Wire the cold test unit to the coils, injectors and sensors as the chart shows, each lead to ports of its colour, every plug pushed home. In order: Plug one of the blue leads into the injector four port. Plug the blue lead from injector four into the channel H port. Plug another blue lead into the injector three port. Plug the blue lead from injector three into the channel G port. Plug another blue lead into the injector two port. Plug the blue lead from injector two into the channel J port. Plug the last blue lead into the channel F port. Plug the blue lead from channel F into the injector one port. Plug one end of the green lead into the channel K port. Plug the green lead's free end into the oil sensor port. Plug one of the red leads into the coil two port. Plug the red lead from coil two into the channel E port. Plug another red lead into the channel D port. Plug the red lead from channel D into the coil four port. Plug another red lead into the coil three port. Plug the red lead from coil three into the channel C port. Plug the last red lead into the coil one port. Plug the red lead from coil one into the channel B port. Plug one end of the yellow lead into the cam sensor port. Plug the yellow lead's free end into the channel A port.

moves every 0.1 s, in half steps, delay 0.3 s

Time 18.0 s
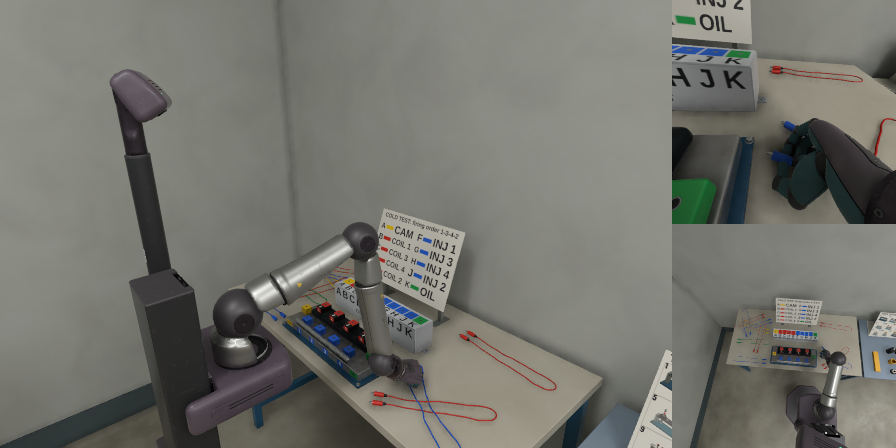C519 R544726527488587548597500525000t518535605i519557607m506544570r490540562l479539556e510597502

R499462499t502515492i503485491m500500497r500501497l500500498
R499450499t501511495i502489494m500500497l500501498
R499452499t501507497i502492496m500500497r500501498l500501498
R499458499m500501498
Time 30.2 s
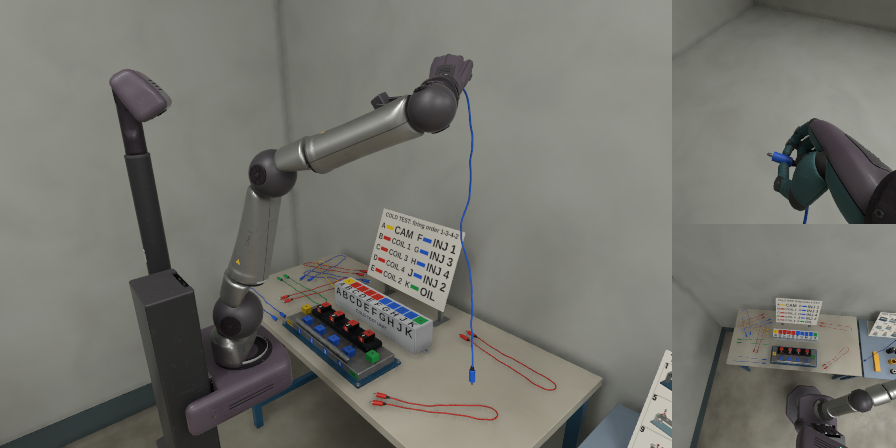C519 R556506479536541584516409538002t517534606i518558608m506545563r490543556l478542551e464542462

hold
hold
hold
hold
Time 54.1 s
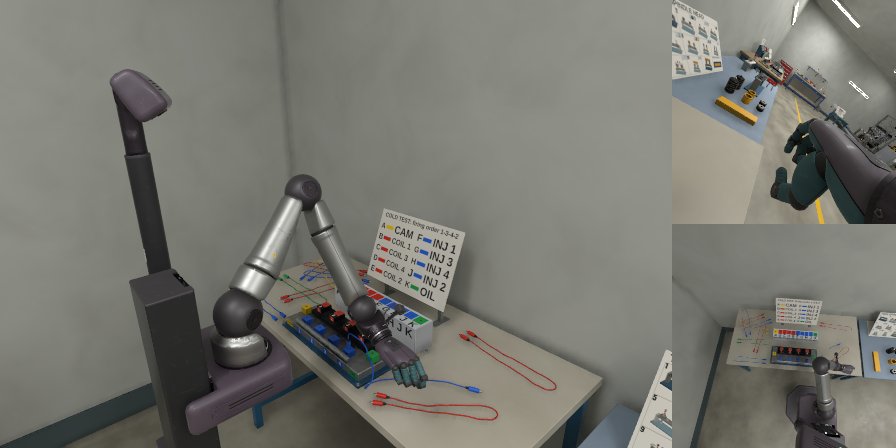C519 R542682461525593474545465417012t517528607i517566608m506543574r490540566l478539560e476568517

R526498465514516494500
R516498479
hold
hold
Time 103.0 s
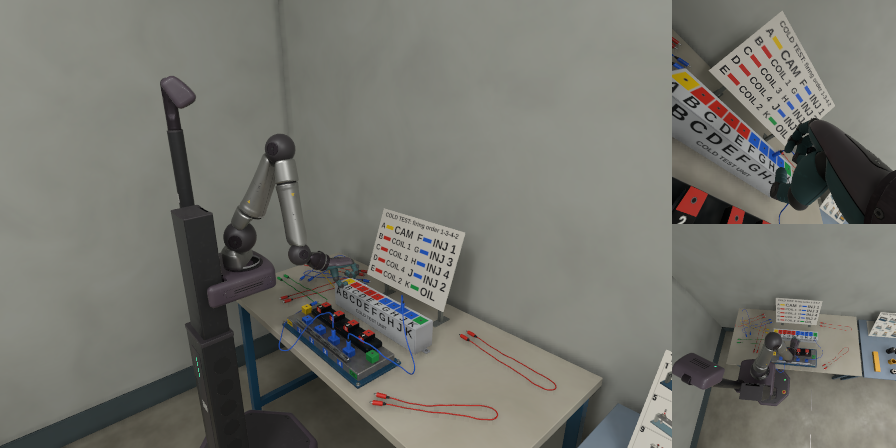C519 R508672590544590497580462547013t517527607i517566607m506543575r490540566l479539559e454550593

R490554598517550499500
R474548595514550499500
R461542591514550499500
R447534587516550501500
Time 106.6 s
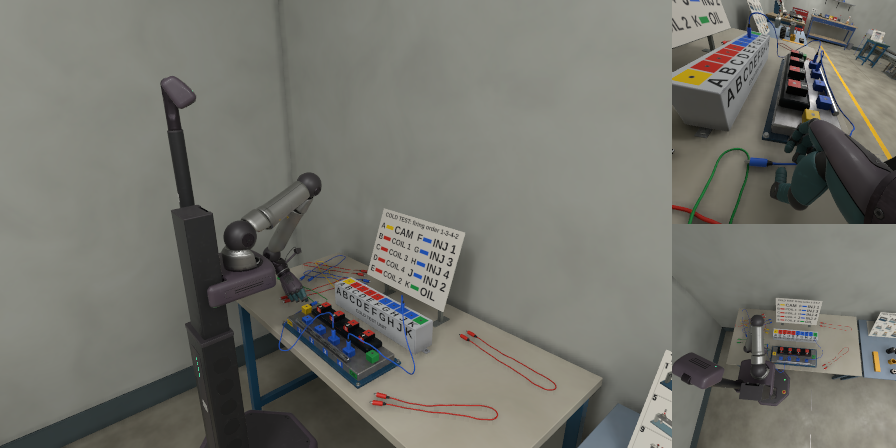C519 R458715641537591516539500408013t517527607i517566607m506543575r490540566l479539559e469594652

hold
R504504498500498500500
R511510502500496500500
R522520509500494500500
R533528514500490500500
R539536516501490499500
R538538515501490499500e513530501
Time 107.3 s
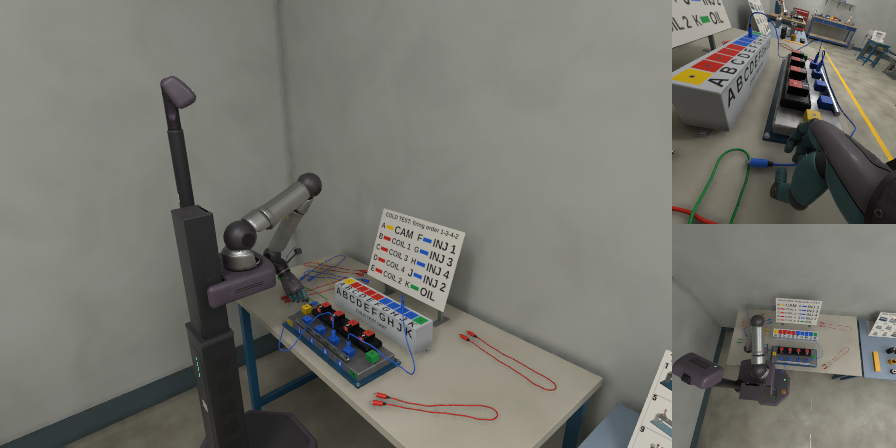C519 R459716641537591516541500409013t517527607i517566607m506543575r490540566l479539559e469595652

R528536511e511532502
R517532508500496500500
R510524504
R506516500
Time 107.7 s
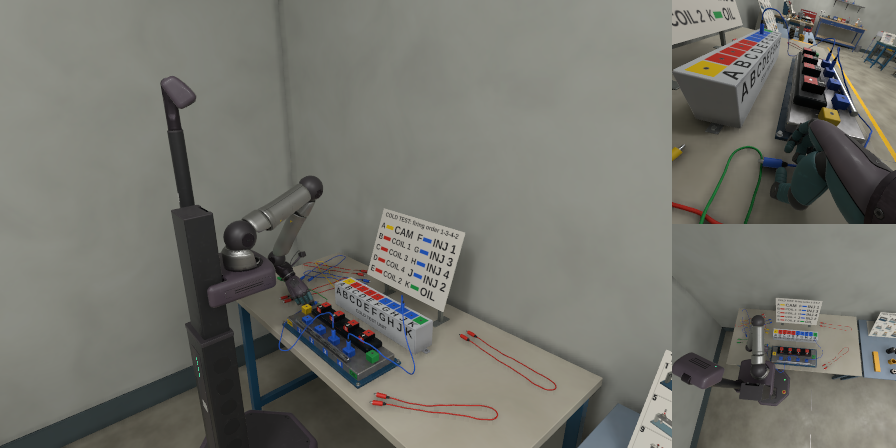C519 R465722644536591519545500411013t517527607i517566607m506543575r490540566l479539559e471599652

R503508500
hold
Rt500505500i500495501
hold
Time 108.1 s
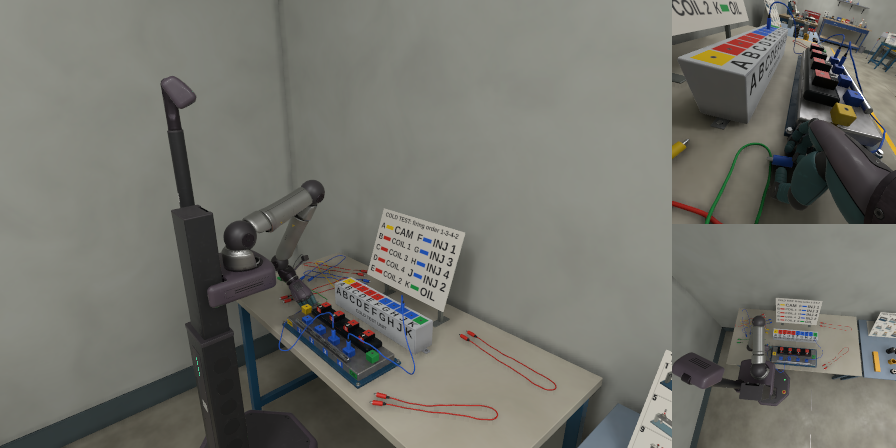C519 R467726645536591519546500411013t517527607i517566607m506543574r490540566l479539559e472602653

Ri501495500
Rt500502500i501494500
hold
R500502497t500497500i501495500
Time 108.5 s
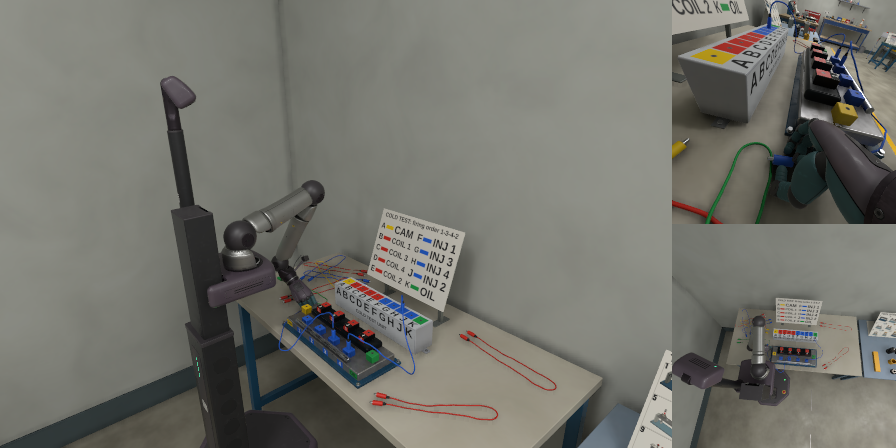C519 R467726645536591519546500411007t518531607i518562608m506543574r490540566l479539559e472602653

Rt500502499i500497498
Rt501510495i502491494m500500497r500501498l500500498
Rt502518491i503486490r500500497
Rt502518490i503485490m500500497r500500497l501500497
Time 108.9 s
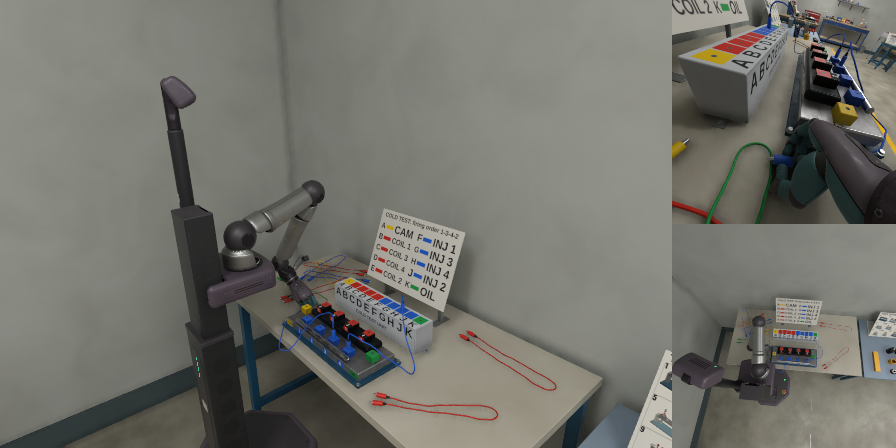C519 R467726645536591519546500411005t518531606i519557608m506543574r490540566l479539559e472602653

Rt501514493i502487494m500500497r500500497
R500494497t500509496i501491497m500500497r500500497l501501498
R500488497t500508496i501492497m500500497r500500497l500500498
R499478499m500500497r500500497l500500498
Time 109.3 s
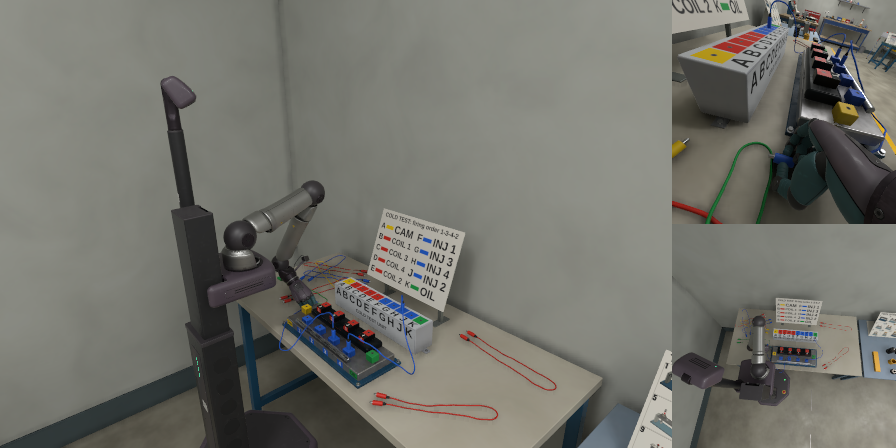C519 R467726645536591519546500411001t518534605i519557606m506543571r490540563l479539556e472603653

R499466499m500500497l500500498
R500456497m500500497r500501497l500501498
R500450497m500500497l500501498
R500456497
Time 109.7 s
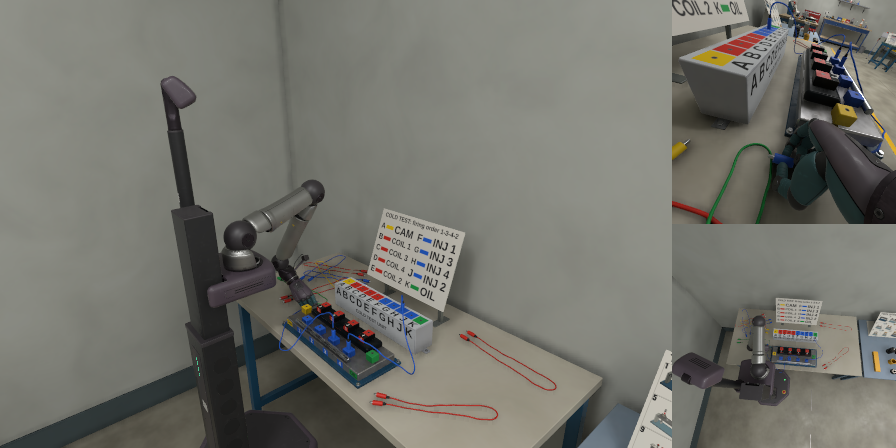C519 R467724645536591519546500411001t518534606i518557608m506543567r490540559l479540554e471600652

R500466497m500501499r499501499l500501499
R500480497
hold
Rm500501499r500502499
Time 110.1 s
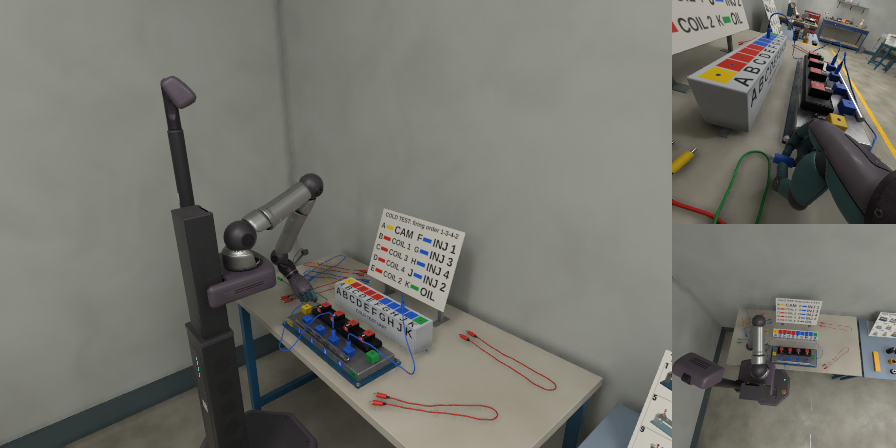C519 R467718645536591519546500411001t518534606i518557608m506543563r491541557l479541552e471594650

hold
hold
R500490497
R500482497500498500500
R504470493497494500500
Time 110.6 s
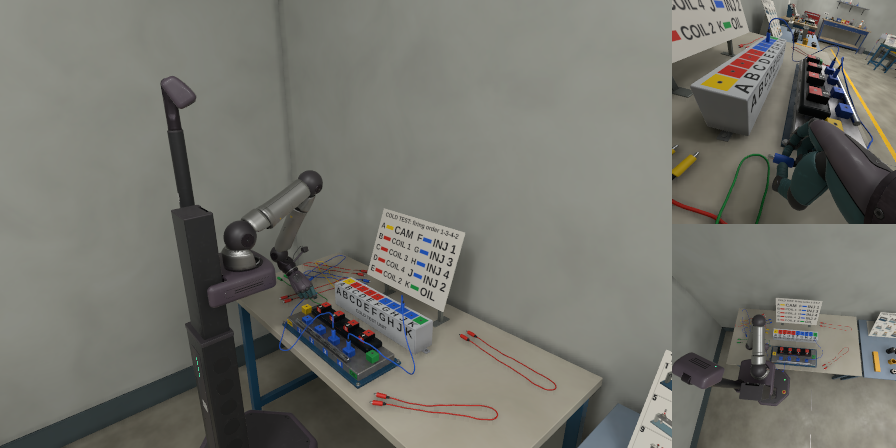C519 R467715645536591519546500411002t518534606i518557608m506545562r490543556l478542551e470591649

R510462485493490502500
R520460478487482502500
R529460470483476504500
R536464463478470504500
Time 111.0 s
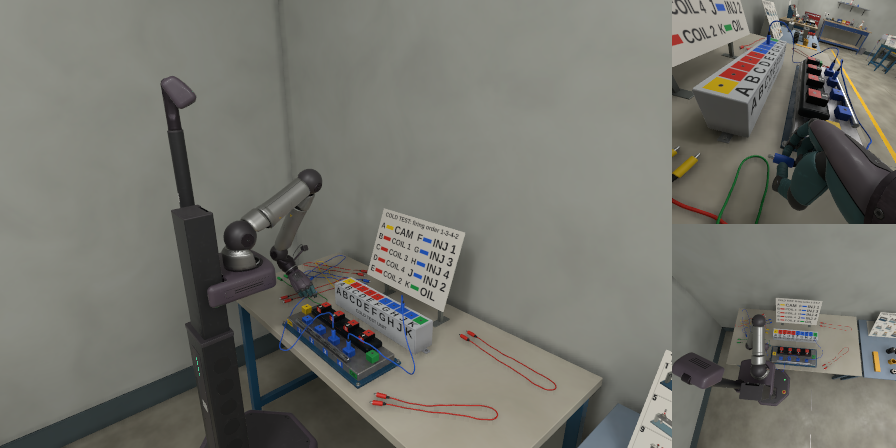C519 R467713645536591519547500412002t518534606i518557608m506545562r490543556l478542551e470589648

R540468458473466506500
R543470455471464506500e499464465
R544472454469464505500i502491495e499466465
R544472454469464505500
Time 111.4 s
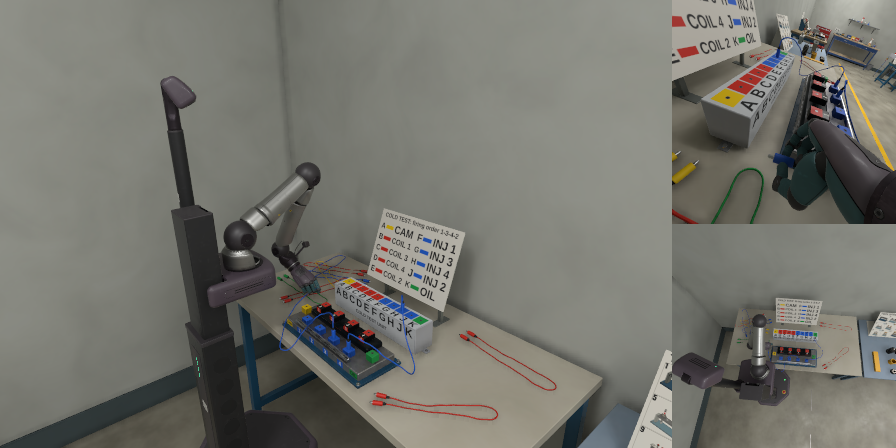C519 R471706640531594514559492420002t518534606i518557608m506545562r490543556l478542551e468580642

R543474455470464503500t500511494i502489494
R544474456470464503500t500513493i502487493
R543474455469466505500t501514492i503486492
R543474455469466505500t501516490i503485490
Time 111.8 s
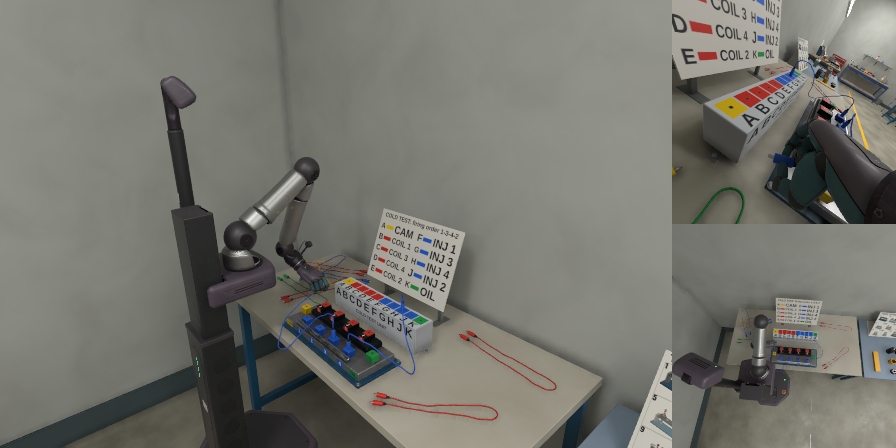C519 R478702633526596504574482436002t518534606i519557608m506545562r490543556l478542551e468574636

R543474455468466503500t502518489i502483489
R543474455468466503500
R541474457468466503500
R541474457466466502500
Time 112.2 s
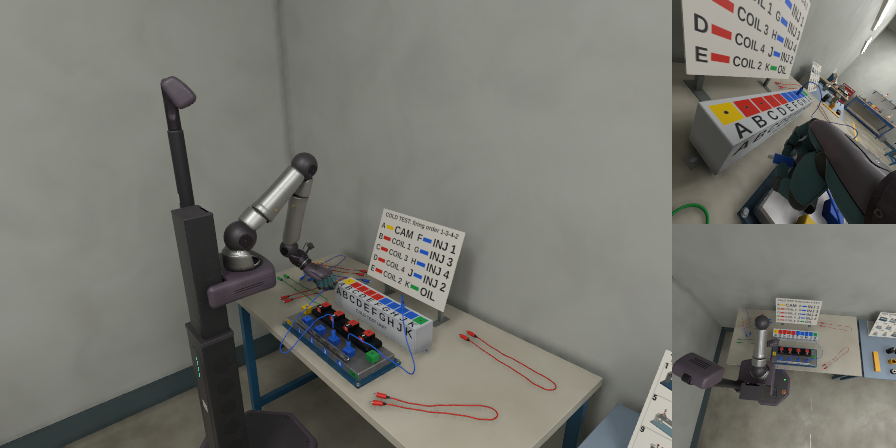C519 R485698626524597492586475455002t518534606i519556607m506545562r490543556l478542551e466570632

R541474457466468502500
R543476455466468502500
R543476455467468500500
R543474455467468500500
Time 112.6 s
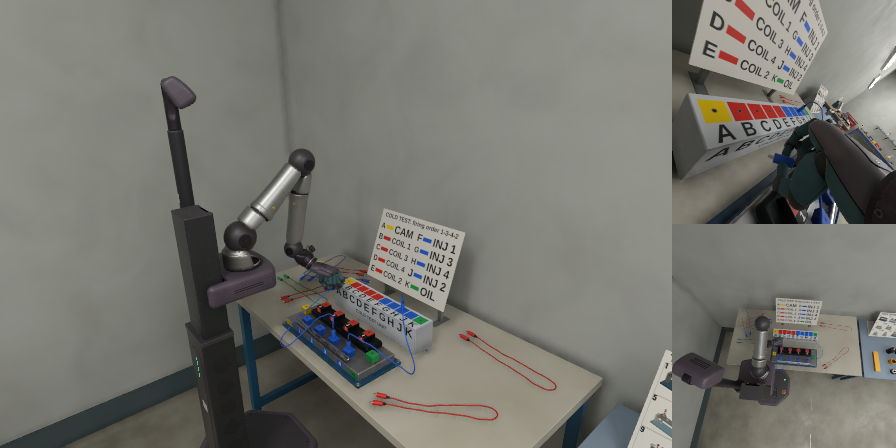C519 R492694618525595479593470477002t518534606i519556607m506545562r490543556l478542551e464566629

R540474455466468499500
R540476455465470501500
R540476455465470501500
R540476455466470499500
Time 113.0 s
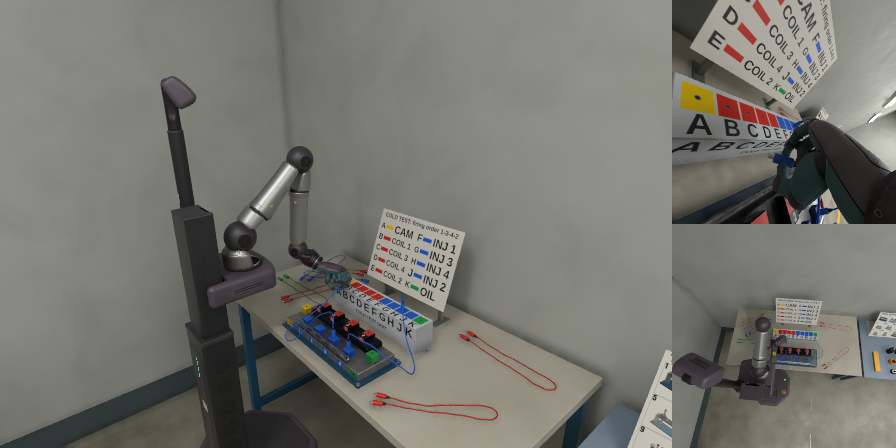C519 R500690611529590467595469499002t518534606i519556607m506545562r490543556l478542551e463564626

R540476455464470498500
R540476455464470498500e508498485
R540476455463472496500e508500485
R541476454463472496500e509500487
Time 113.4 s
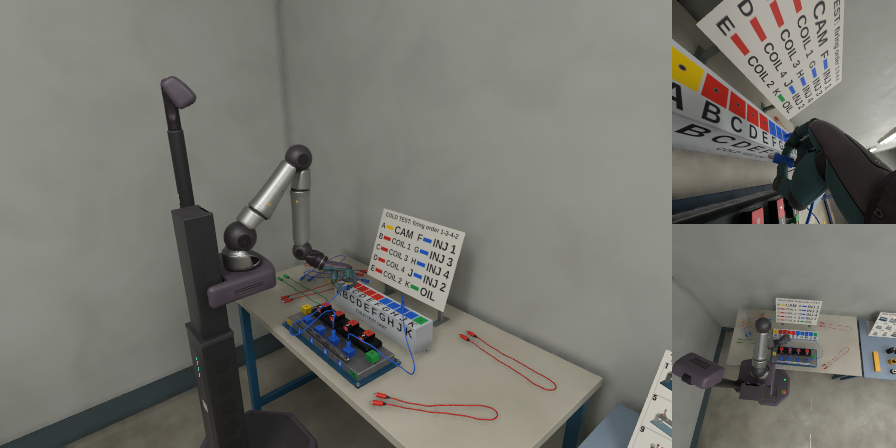C519 R506686604535582455593471521002t518534606i519556607m506545562r490543556l478542551e463562624

R540478452463472496500
R541478454463472496500
R538478454463474496500t502516490i503485491
R538478454463474496500i502486492
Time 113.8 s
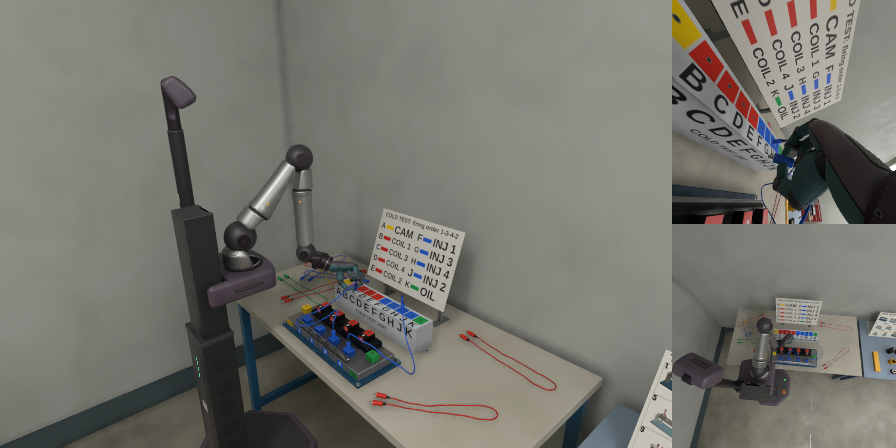C519 R513682596544572446588477541002t518534606i519556607m506545562r490543556l478542551e464563622

R538478454463474496500t501511493i502490495r500500499l500501499
R541478454463474494500t500508495i501493496
R544482459464476495500i501493496
R554492476468480493500
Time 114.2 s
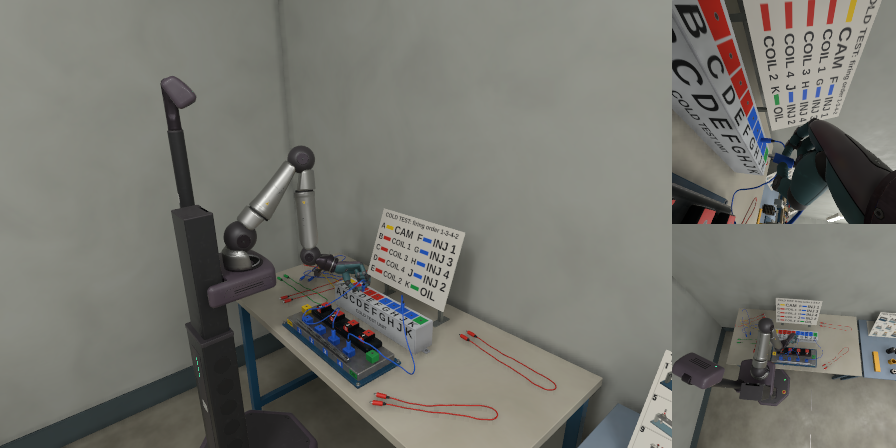C519 R519679590553560440581484556002t518534606i519556608m506545562r490543556l478542551e465564621

R566504495474484496500
R576522520481488497500t500508496i501490495r500500501l500499501
R583536539489492498500
R579544549t500510495i502489494
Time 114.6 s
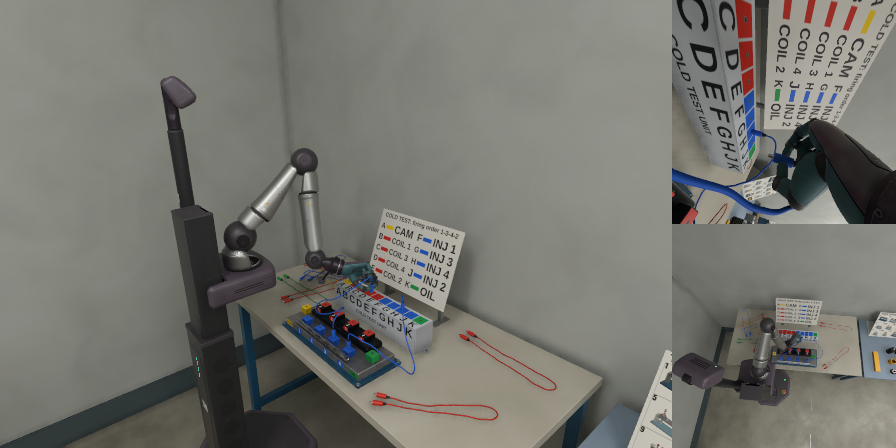C519 R529675583563545437572496569002t518534606i519557608m506545562r490543555l478543550e469568622

R571548550t501512494i503487493
R552542541t501514493i503486492l501500500
R534534528t501516491i503484491
R519524514t502518490i504483490
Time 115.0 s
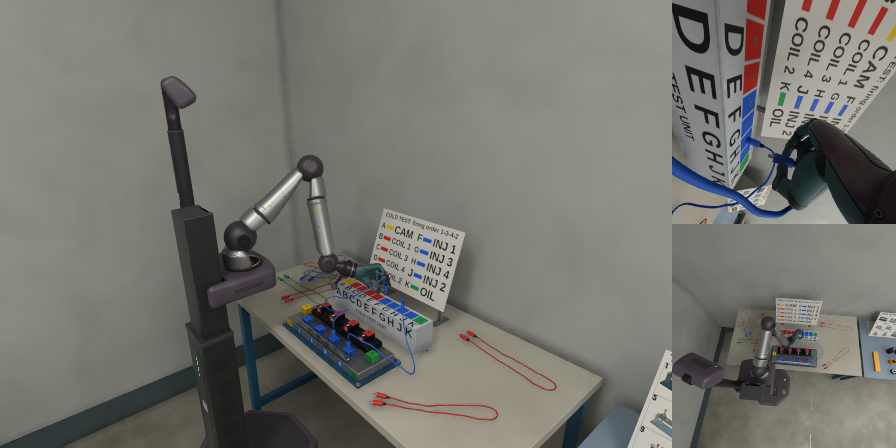C519 R542681589566540437569500572002t518534606i518557608m506545562r490543556l478542551e474576627

R509514508t501514492i503486492r499500499
Rt500509495i502491495l500501499e505506497
hold
hold
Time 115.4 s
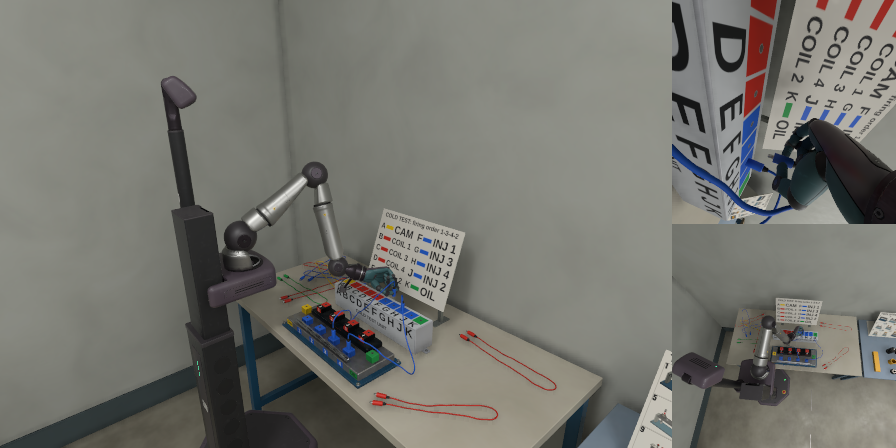C519 R548686593566540437569500572002t519534607i519556608m506545562r490543556l478542551e476581629

Rl500499500
hold
hold
hold
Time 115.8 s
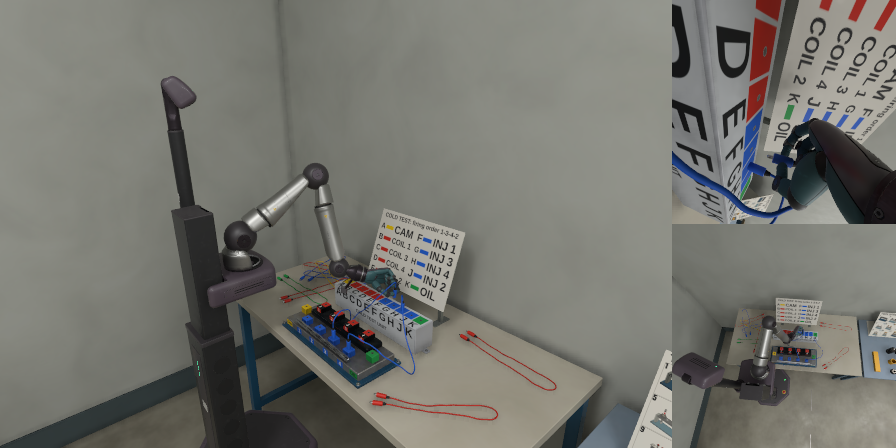C519 R548687594566540437569500573002t518534607i520556608m506545562r489543555l478543550e477581629

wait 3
R497508500
R497516500
R497524500
R499526499
R497524497
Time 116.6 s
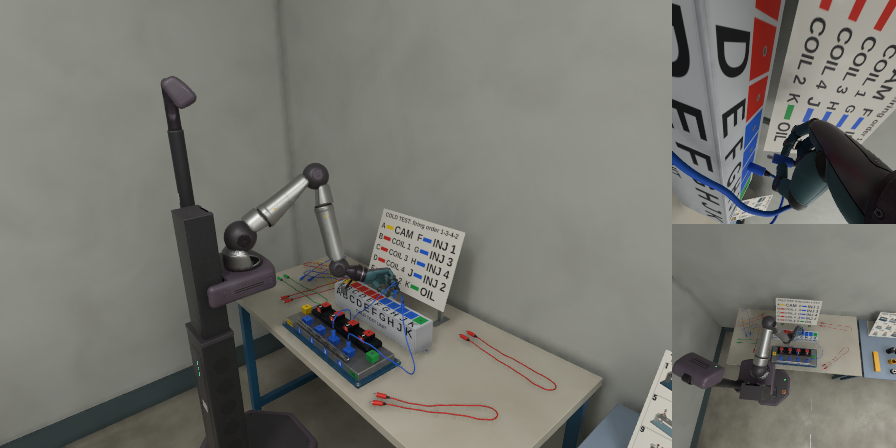C519 R548688594567540437569500573002t518534607i521556608m506545562r489543555l477542550e477582629

R497520497
R497516497t502510495
R499514499
R497510497501500499500
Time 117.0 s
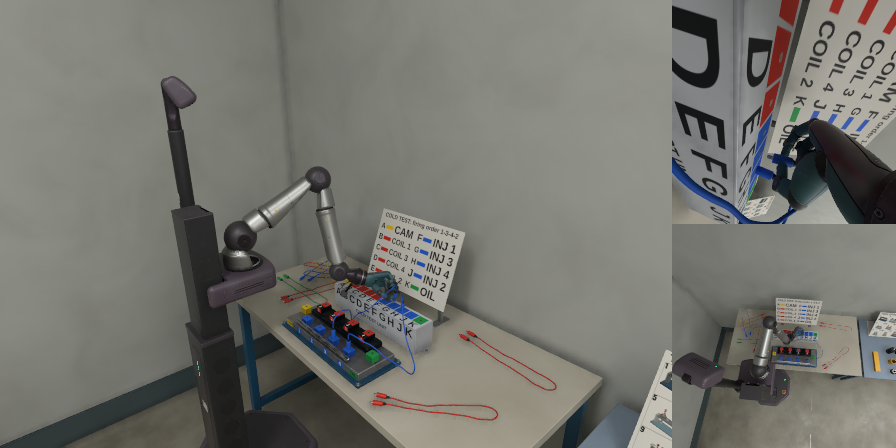C519 R548691594567540437569500573002t518534607i521556608m506545562r489543555l477542550e479585629

R494506497503500497500
R493502496503500497500
R493502496504500496500t501512494i500488494r500500501
R493506496505500494500t502514493i501487492
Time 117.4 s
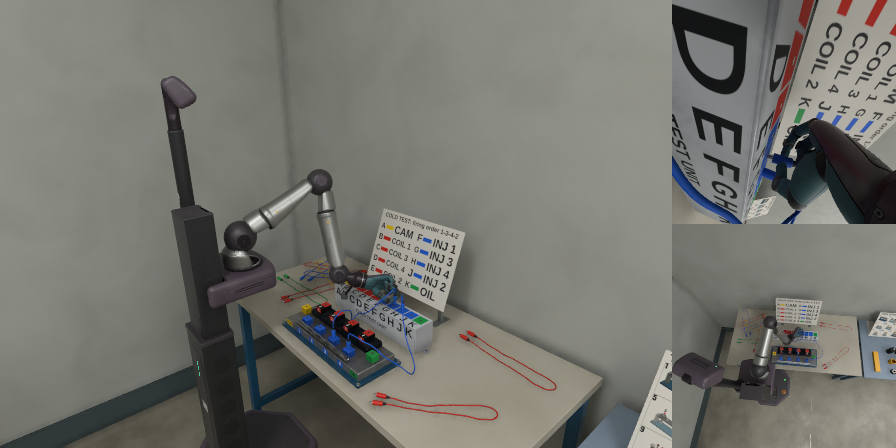C519 R548694594567540437569499573002t519533607i521556608m506545562r489543555l477542550e480587630

R491510495507500495500t502515491i501485490
R491514495507500495500t502517490i501483489
R494516495507500495500t502519489i504483489
R496520496t502519488i504482488
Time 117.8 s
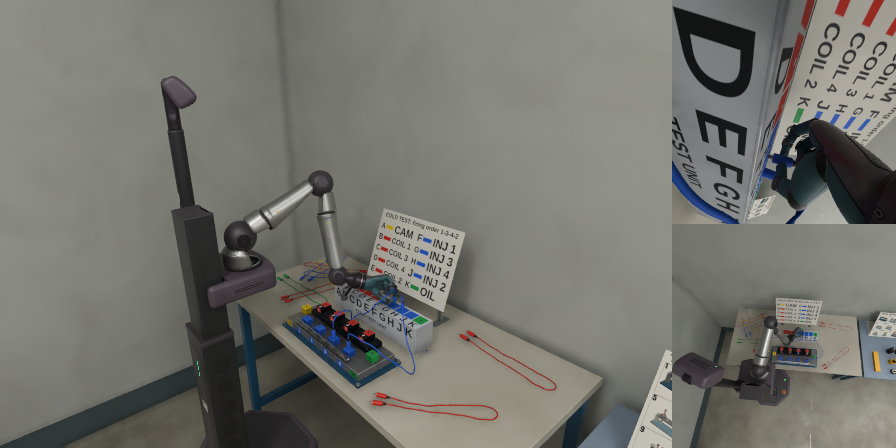C519 R547694593568540438569496573002t519534607i519556608m506545562r489543556l477542550e481589629

R497520497
R497518497t503519489
R497518497
hold
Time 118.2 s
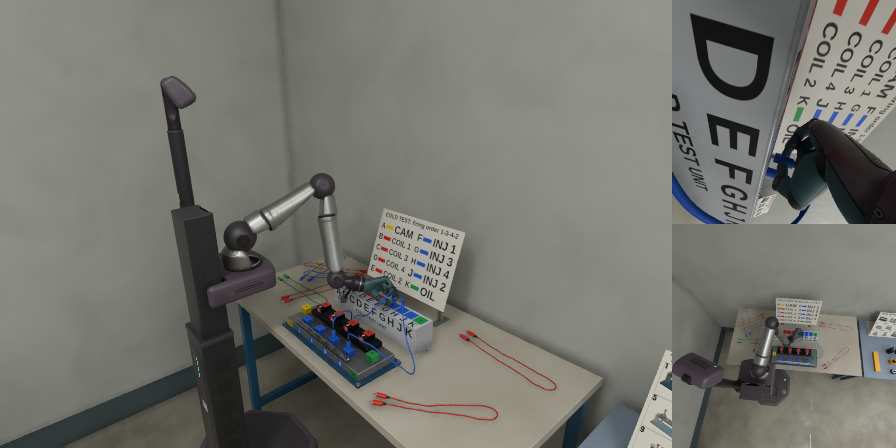C519 R547695593569540440568491572001t518534606i518556608m506545562r489543556l477542550e483591628

hold
hold
R499504499496500504500t502511495i502489494
R497498500492500509500t500501500i500498500
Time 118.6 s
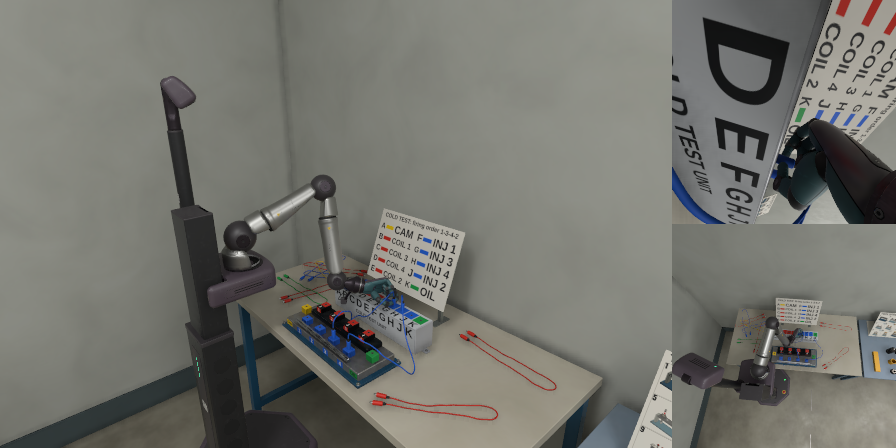C519 R547696593569540440568491572001t517534606i518556608m506545562r489543556l477542550e483592628

R499496501t500498500i500502500
R499496499493500505500t500496500i499504500
Rt500491499i499510499m500499502r500499502l500499501
R497496500t500490501i499512499m500498507r501497503l501499503
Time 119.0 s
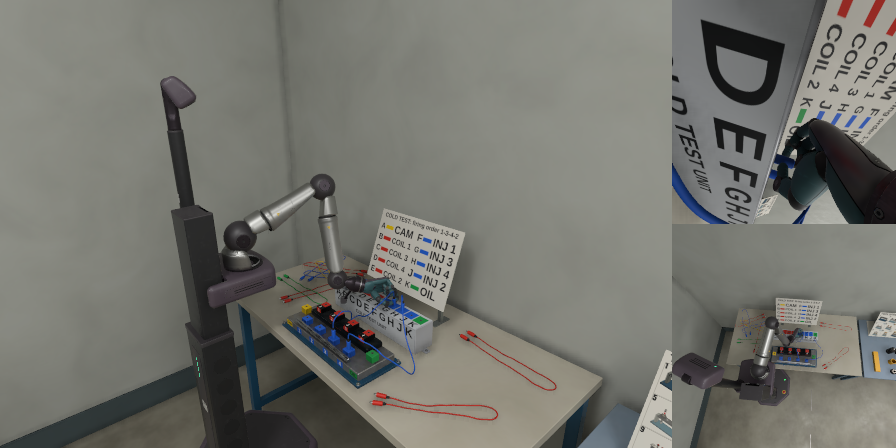C519 R547696593568541439569495572003t517533607i518558609m506545562r489543556l477542550e482590629

R495496503t500496500i499507499m500498507r500498506l501498506
R491494508t500501500i500501500m500499507r500499505l501500504
R481488515m500501505l501500502
R474478523m500501504r500500502l501500502
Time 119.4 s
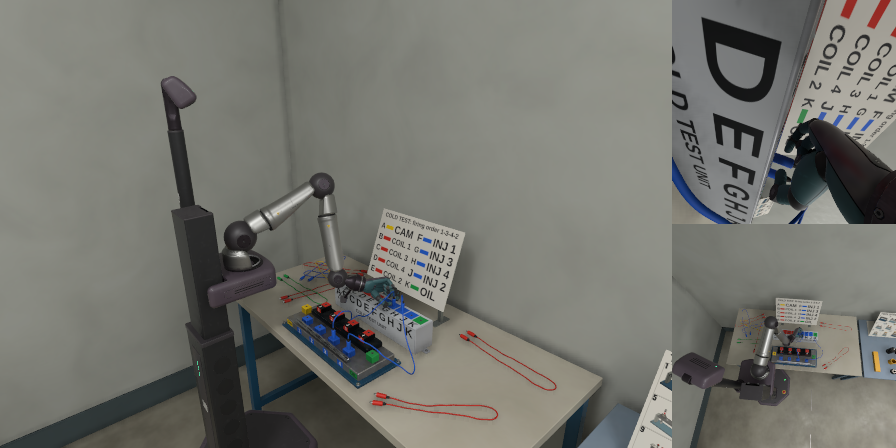C519 R547696593567540438569497573018t517523607i517569607m506543568r490540560l478540554e482590630

R468464527r500500502l500500502
R466452529503498500500t499494500i499506500r500500502l500500502
R468448527504496501500t498487506i498517509r500500502l500500502
R470448527507492501500t498484513i498516514e467442489
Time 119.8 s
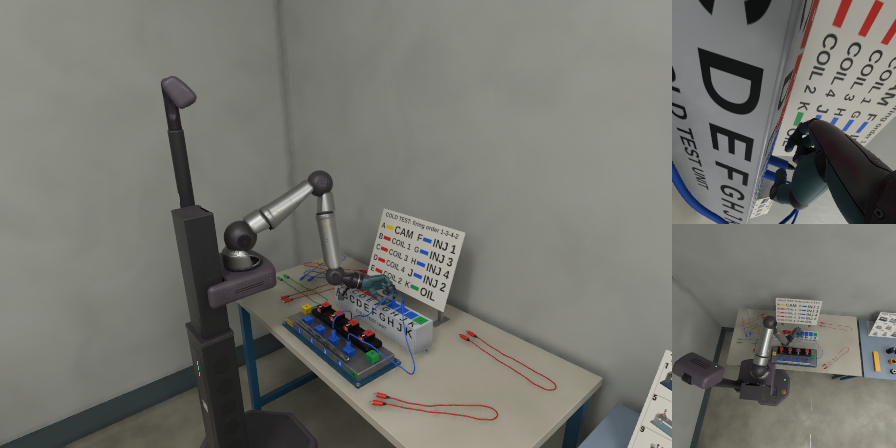C519 R544693597568540438569497573015t517526607i517568608m506544574r490540564l479540557e479587632

R475458526509490502500t498487513
R477468523510488501500t498493508i500505505l501499501
R477476523511486502500t499498502
R477480523511486502500
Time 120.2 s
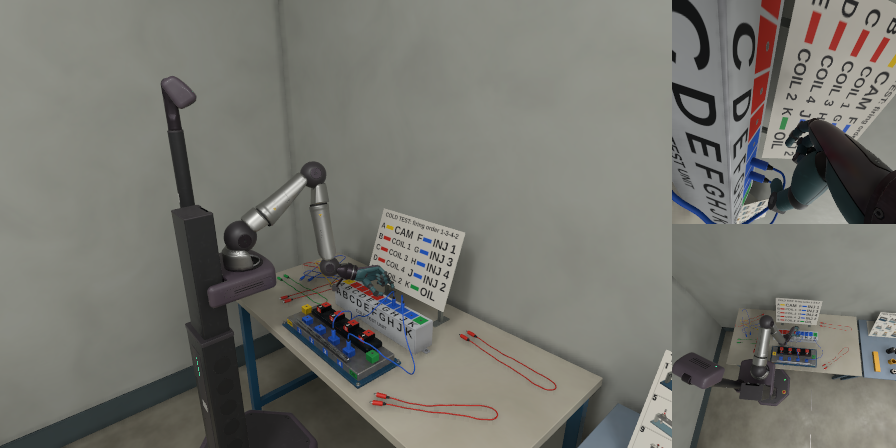C519 R539685601569542442566495575040t515509619i515586621m506544574r490540566l478540559e473578631

R477482523513484504500t501499500
R477482523512484505500t501498500
R477482523512484505500
R479482521512486505500t499499500
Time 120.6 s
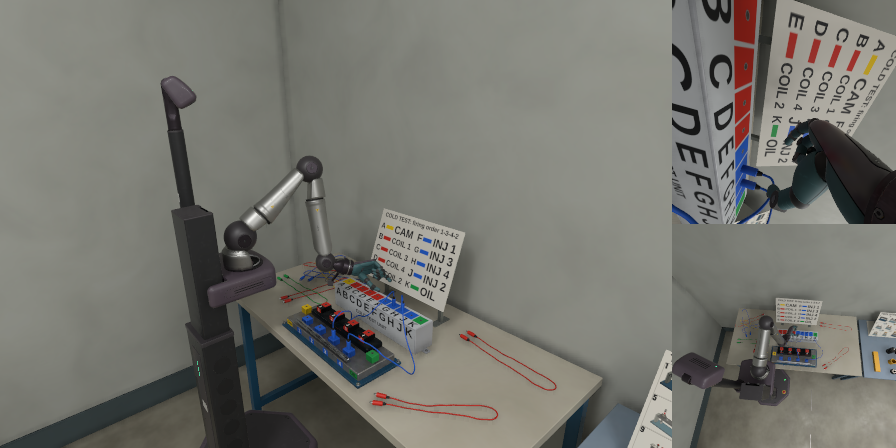C519 R536682606573546450560491579044t514507621i515588622m506544574r490540566l479539560e471573628

R479484521512486505500t499499500
R479482521512486505500
R477482523512486505500
R479482521512486505500
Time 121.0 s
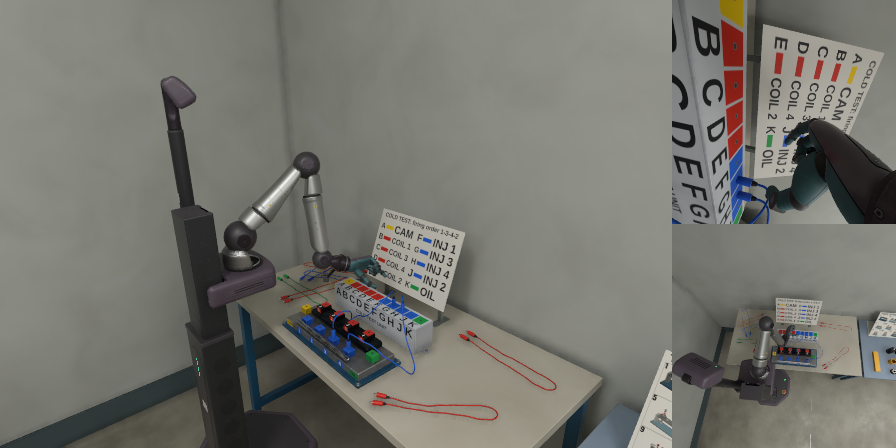C519 R533679610575551459554487583045t514506621i515588622m506544574r490540566l479539560e469569625

R479482521510484506500
R479484521510484506500
R479482521510484506500
R479482521510486506500
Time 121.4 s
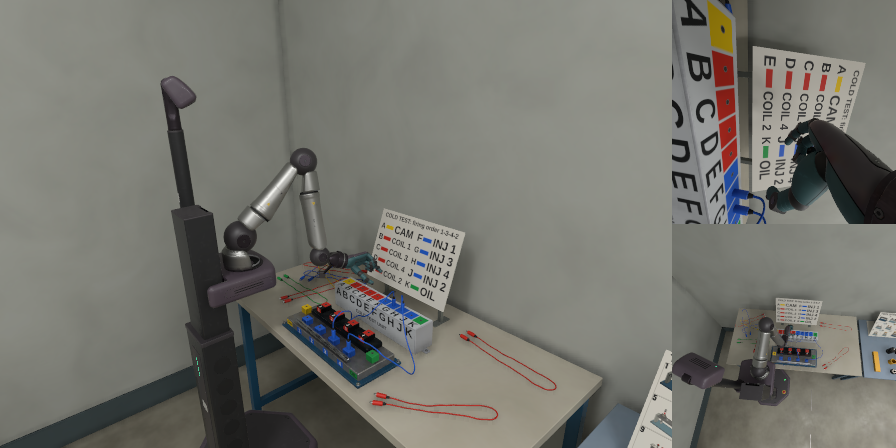C519 R529677614577556468548484586046t514505621i515588622m506544574r490540566l479539560e466565622

R479482521510486506500
R479484521510486506500
R480482522509486508500
R480482522509486508500
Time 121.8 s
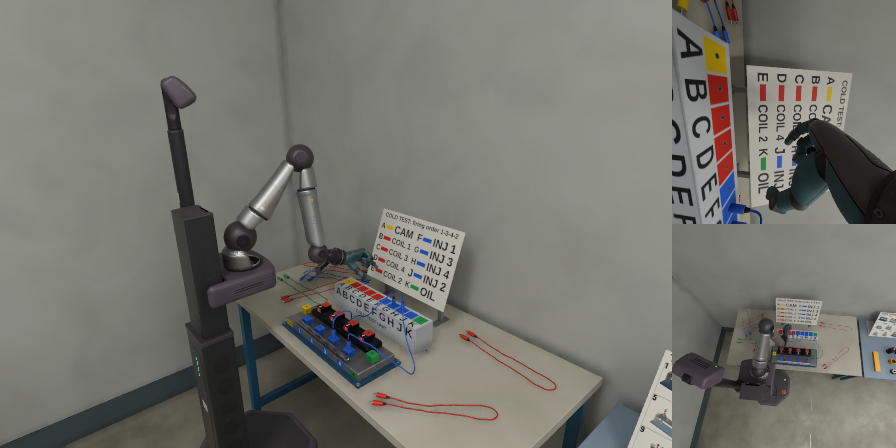C519 R526675618577560478541481589046t514505621i515588622m506544574r490540566l479539560e464561619

R480482522509486508500
R479482521509486508500
R480482522509486508500
R480482522509486508500
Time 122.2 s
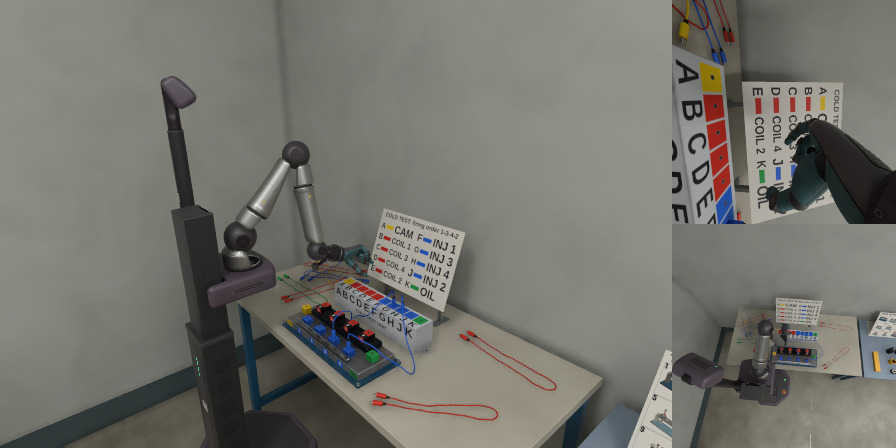C519 R523672622576564487535478591046t514505621i515588622m506544574r490540566l479539560e460558617

R480482522509486508500
R479484521508486509500
R480484520506486508500
R483486517506488508500
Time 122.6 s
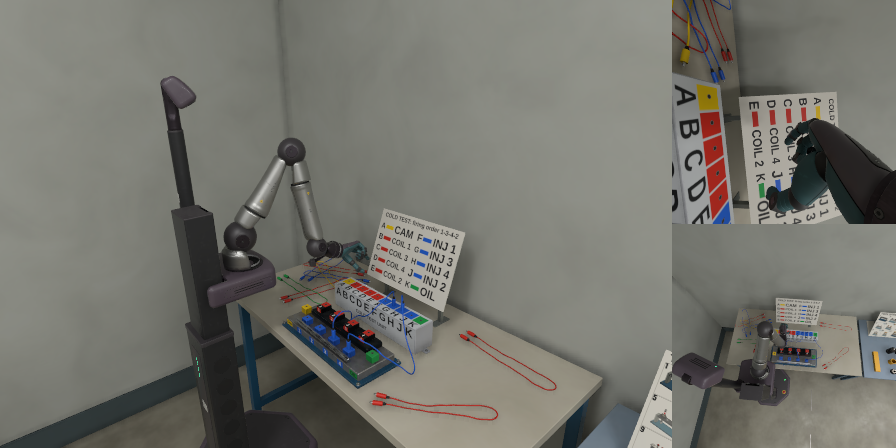C519 R520669626573568496529475592046t514505621i515588622m506544574r490540566l479539560e457555614

R487488512505490507500
R491490510
hold
hold
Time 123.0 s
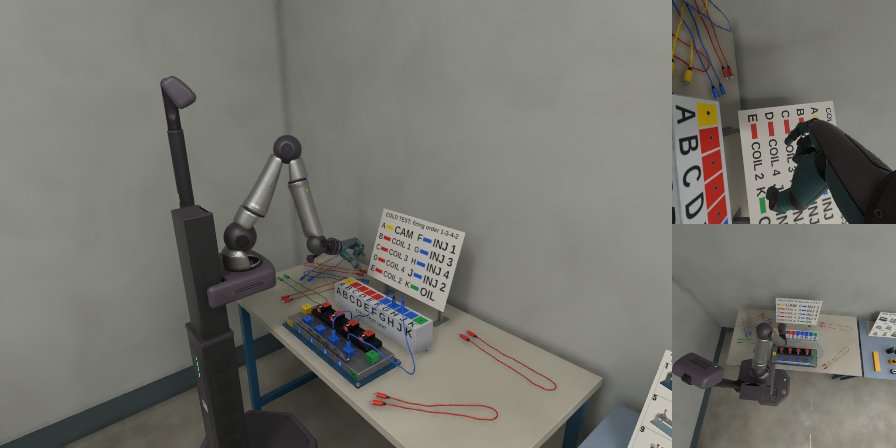C519 R517667630570571503524473593046t514505621i515588622m506544574r490540566l479539560e454552612

hold
hold
B501499500
B505491500
B512478500
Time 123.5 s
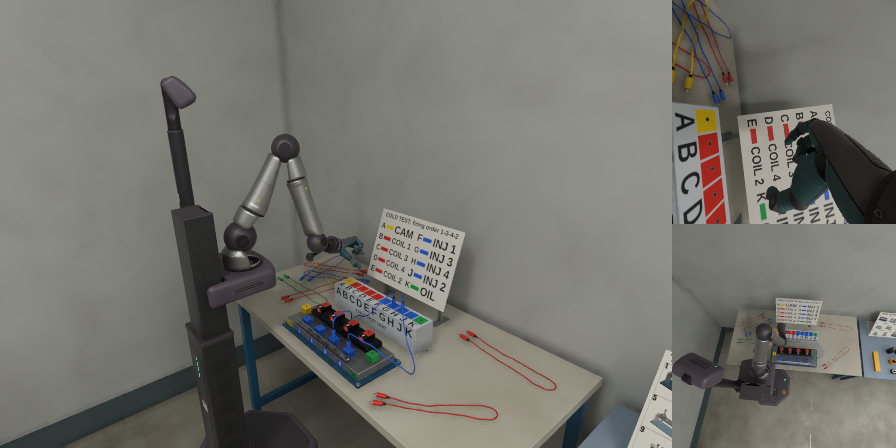C519 R517667631569572504523473593046t514505621i515588622m506544574r490540566l479539560e453551612

B518466500
B522460499
R503502497 B521462499
B516472499
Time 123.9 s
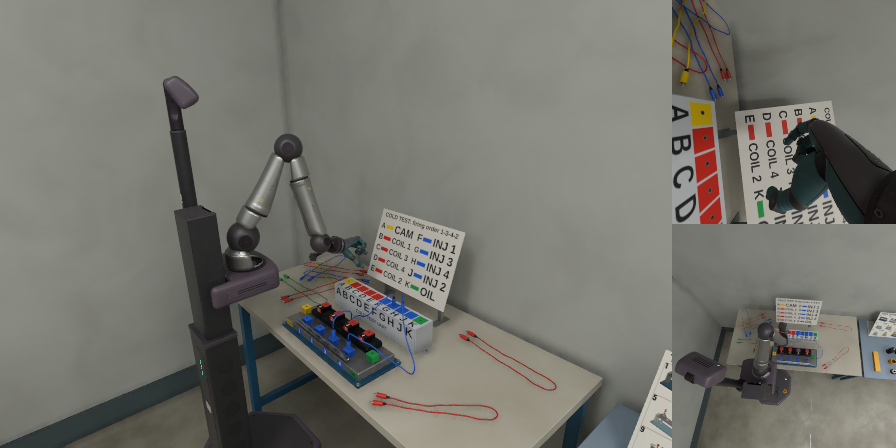C519 R524667627570572504523472593046t514505621i515588622m506544574r490540566l479539560e462552608

B508486500
hold
hold
hold
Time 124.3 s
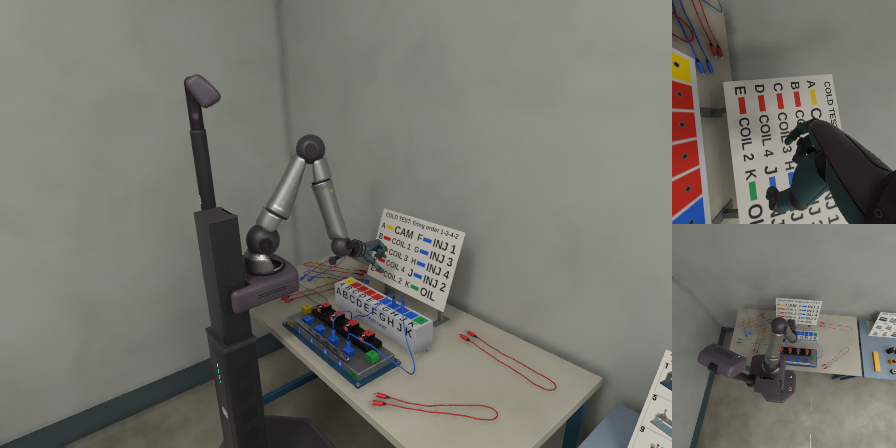C519 R539667620569572504523472593046t514505621i515588622m506544574r490540566l479539560e475551602

hold
hold
hold
hold
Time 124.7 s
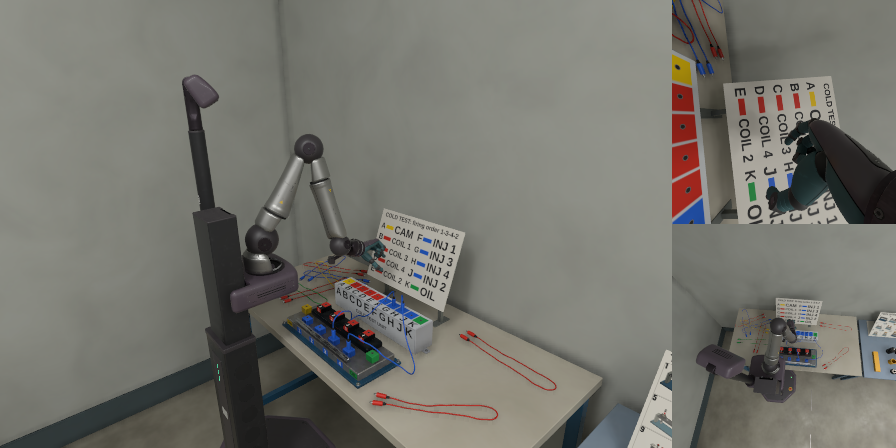C519 R538667621570572504523472593046t514505621i515588622m506544574r490540566l479539560e475552602

R493502505499498501500
R489504512499494504500
R480510525496488510500
R471516536495484514500
R460524550493478520500
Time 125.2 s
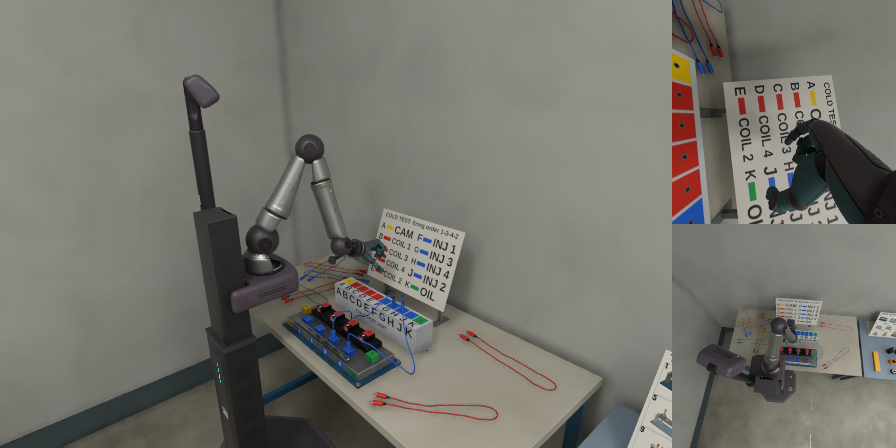C519 R538667621569572504522473594046t514505621i515588622m506544574r490540566l479539560e475552602

R454528561490476523500
R450530568490472526500
R449530570489472528500
R447532568487472526500
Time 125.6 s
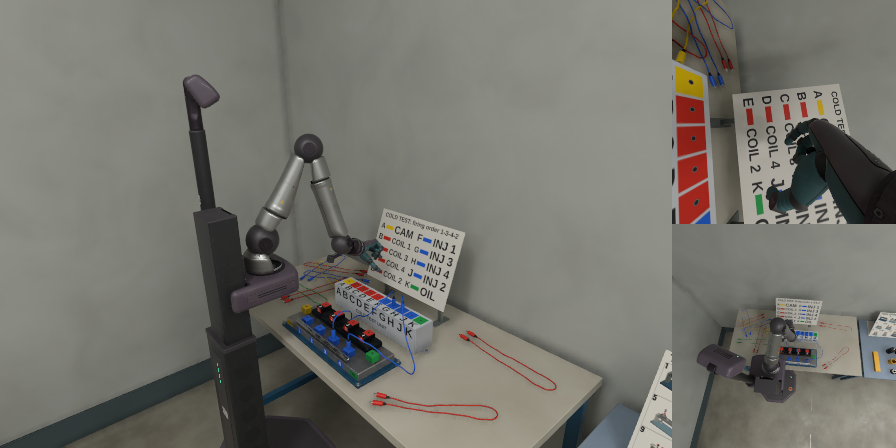C519 R533670628562578508516477596046t514505621i515588622m506544574r490540566l479539560e473551604

R447532568487472526500
R447530571487472526500
R447530571487472526500
R447530571487472526500
